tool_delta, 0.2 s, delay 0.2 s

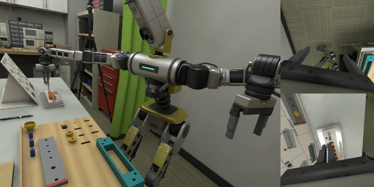R -622 334 1114, 1 100 -1, 83 0 56, 6. L 354 235 453, 0 100 0, -95 0 -32, 110. Base. Camera 441, 3 30 95, 99 -11 0

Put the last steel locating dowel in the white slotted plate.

R505498540500501500494 B500500500
